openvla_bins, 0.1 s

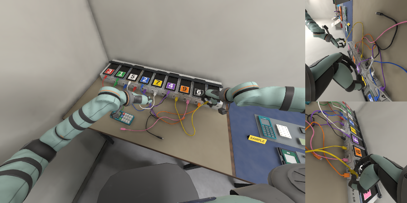R 278 6 569, 7 54 84, -46 -73 51, 3, tips 14 26 90, 18 46 92, 6 37 53. L -44 -17 548, 6 -18 98, -99 -10 4, 12, tips 14 -22 90, 14 -57 91, 5 -37 63. Base. Head -9 46. Camera 1331, 2 -58 -82

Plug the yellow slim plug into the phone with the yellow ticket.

128 128 127 128 128 128 0 128 128 128 128 127 127 128 128 128 128 128 128 128 128 128 39 128 128 128 128 128 128 128 128 128 134 132 134 128 128
